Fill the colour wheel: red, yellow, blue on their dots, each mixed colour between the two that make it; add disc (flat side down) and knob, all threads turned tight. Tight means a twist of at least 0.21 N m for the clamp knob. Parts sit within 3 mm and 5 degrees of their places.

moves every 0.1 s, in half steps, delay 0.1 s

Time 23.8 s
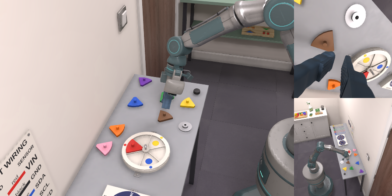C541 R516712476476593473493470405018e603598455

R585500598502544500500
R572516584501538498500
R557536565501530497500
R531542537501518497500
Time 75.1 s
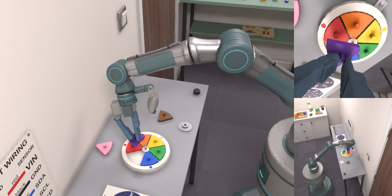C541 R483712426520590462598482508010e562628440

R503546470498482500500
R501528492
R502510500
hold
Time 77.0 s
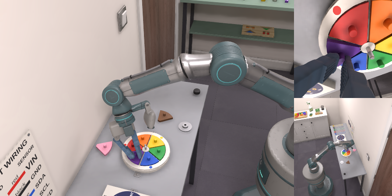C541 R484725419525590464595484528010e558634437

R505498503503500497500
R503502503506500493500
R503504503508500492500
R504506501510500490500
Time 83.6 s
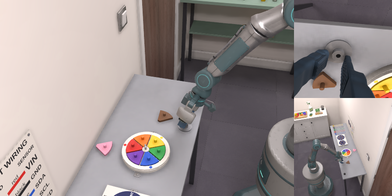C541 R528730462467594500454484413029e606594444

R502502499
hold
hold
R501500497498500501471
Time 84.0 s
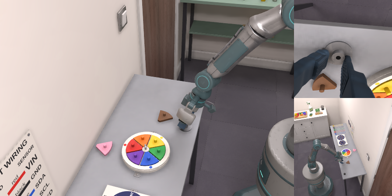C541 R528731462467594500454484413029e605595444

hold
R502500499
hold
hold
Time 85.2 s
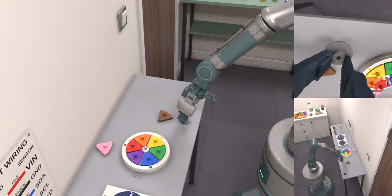C541 R527718461466594500454483413022e613591441

R426462437500484500500
R409488423499482498500
R404496419497480499500
R405496417498480501500
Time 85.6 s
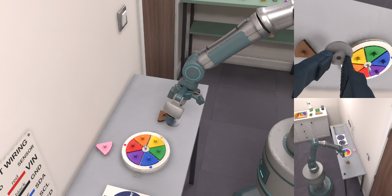C541 R509712447468595496465485408022e606594437

R405496417499480503500
R411502424499482503500
R426514435498486501500
R448522456496490501500
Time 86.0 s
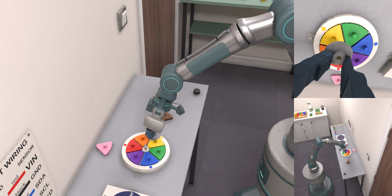C541 R491713432469595492476485404022e592600433

R474528477
R494522493499498502500
R502510499
hold
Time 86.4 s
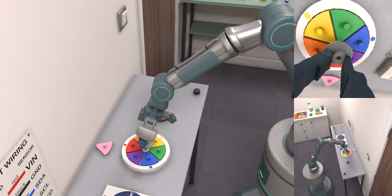C541 R488717429469595491478483404022e588603432

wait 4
R503498503
hold
hold
R502496499
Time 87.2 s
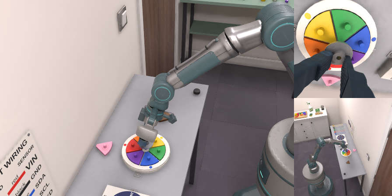C541 R488717429469595491478483404022e588603432

hold
R500498500
R500502500499500502500
R500506500
R501506502499500502500
R501506502
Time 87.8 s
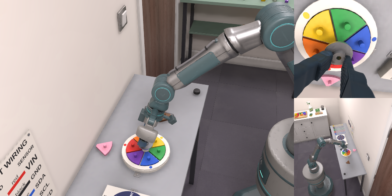C541 R487719429468594490478483404022e588603433

R500508500
R502508499
R502508499
R502506501
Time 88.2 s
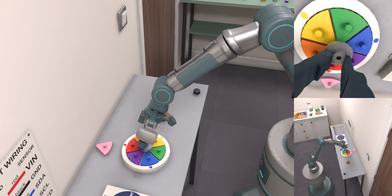C541 R487721429467594490479482404022e586604433

R502506501
R502504499
R500502500
R500500500
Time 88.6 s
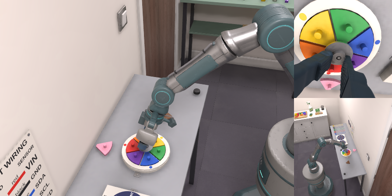C541 R487722429467594490478482404022e586604433

R502500499
hold
R504498501
hold
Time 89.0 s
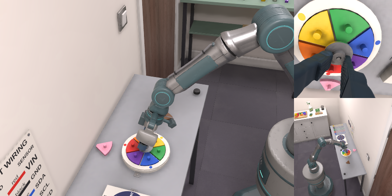C541 R487723429467594490479482404022e585605433

R503500503
hold
R501500502
R500502500
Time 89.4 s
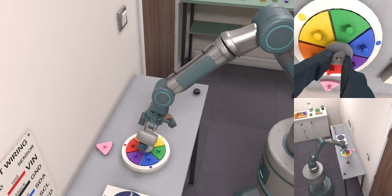C541 R487723429467594490479482404022e585605433

R502506499
R502508499
R502508501
R502506501
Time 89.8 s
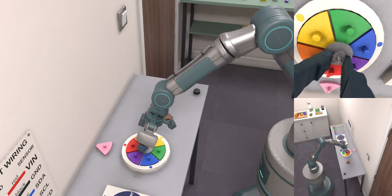C541 R487725429467594490479482404022e585605433

hold
hold
R502500499500500500510
R502500499500500500507
hold
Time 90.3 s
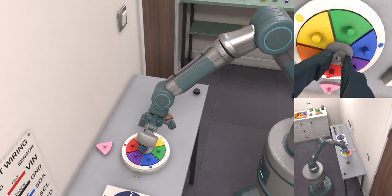C541 R487725429467594490479482404028e584606433

hold
R502502501
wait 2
R502488501
R504470501
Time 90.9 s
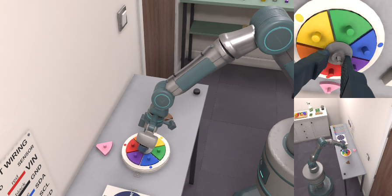C541 R487725429467594490479483404028e584606433

R511440509500498500500
R524424524499498498503
R545438558500498494500
R568468589501498489500
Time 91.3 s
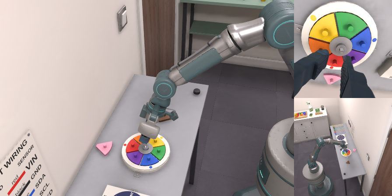C541 R491713434469595490479483404031e592600435

R581490608501496487500
R585496612503496487500
R584500613503496487500
R585500611503496487503
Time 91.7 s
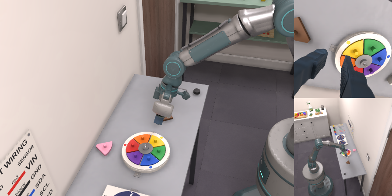C541 R507712455477597490481485403032e600597442

R586500613503496487500
R587500612505496487500
R586500612505496487500
R585500613505496487503
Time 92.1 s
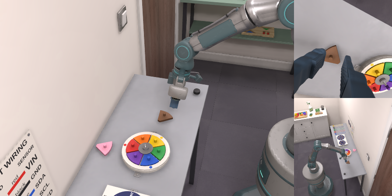C541 R522712475484598490482488402035e605595447

R586502614505496485500
R586500612505496485500
R585502611504496487500
R581506606504496487500
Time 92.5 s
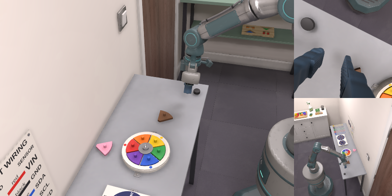C541 R541712500493599492485491402038e610596457

R567528586504496489500
R546550560505498491503
R523554531
R510542511
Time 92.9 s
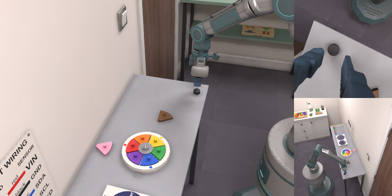C541 R551720513499600493486493401041e608599465

R504520499
R502508498
hold
hold
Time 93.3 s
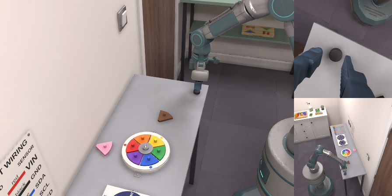C541 R551723514499600494486494401041e607600466

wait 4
R502496498
R501496496
R501496494
hold
hold
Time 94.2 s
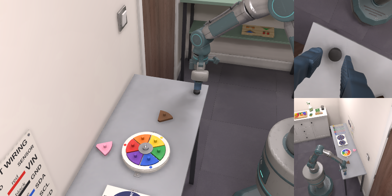C541 R551723513499600494486494401041e607600466

hold
R502504500
R502512500
R500524500
R500530500
